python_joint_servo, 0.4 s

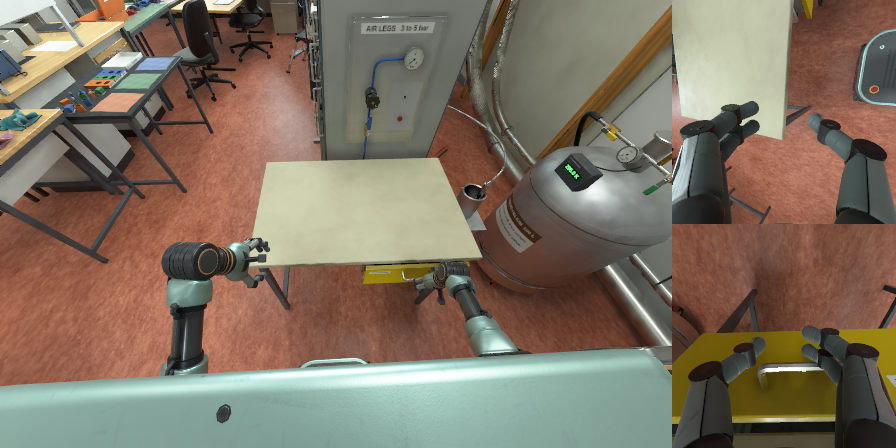R joints 2 16 63 19 -55 -99, 429 -377 700, 20 0 -98, -1 100 -1, 40, tips 0 -29 145, 12 28 146, -12 28 147. L joints -11 6 132 20 -95 5, 416 188 999, 40 -26 -88, -91 0 -41, 55, tips 0 36 145, 12 -35 146, -12 -36 146. Torso joints 841. Base. Head -3 55. Camera 122 -5 1591, 57 -3 -82, -5 -100 0
right.servo_j([0.032, 0.286, 1.105, 0.340, -0.960, -1.733])
right.gripper.move(0.040)
right.move_thumb(0.000, -0.029, 0.145)
right.move_index(0.012, 0.028, 0.146)
right.move_middle(-0.012, 0.028, 0.147)
left.servo_j([-0.198, 0.096, 2.304, 0.344, -1.661, 0.089])
left.gripper.move(0.055)
left.move_thumb(0.000, 0.036, 0.145)
left.move_index(0.012, -0.035, 0.146)
left.move_middle(-0.012, -0.036, 0.146)
torso.move(0.841)
base.move(0.000, 0.000, 0.000)
head.move(-0.051, 0.960)

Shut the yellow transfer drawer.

right.servo_j([0.074, 0.276, 1.061, 0.330, -0.953, -1.728])
right.gripper.move(0.041)
right.move_thumb(0.000, -0.030, 0.145)
right.move_index(0.012, 0.029, 0.147)
right.move_middle(-0.012, 0.030, 0.147)
left.servo_j([-0.196, 0.096, 2.301, 0.344, -1.661, 0.089])
left.move_index(0.012, -0.036, 0.146)
head.move(-0.053, 0.961)
